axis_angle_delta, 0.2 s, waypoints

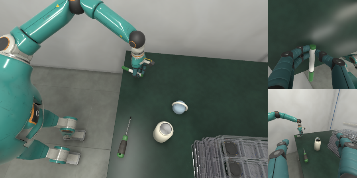R 475 -265 1101, 44 90 -7, 90 -43 12, 126, tips 0 -75 146, 12 74 147, -12 74 147. L 572 328 823, 10 -7 -99, -44 -90 2, 10, tips 0 14 144, 12 -13 146, -12 -13 146. Camera 574 -141 1537, -3 46 -89, 100 9 2

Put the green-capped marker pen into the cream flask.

right position: 0.0 0.0 0.0
left position: -1.0 -0.1 3.4; rotation: -0.60 -0.76 -0.24 8.8; gripper: 0.0; thumb: 0.0 -2.8 -1.7; index: 0.0 2.2 -1.1; middle: 0.0 2.3 -1.1
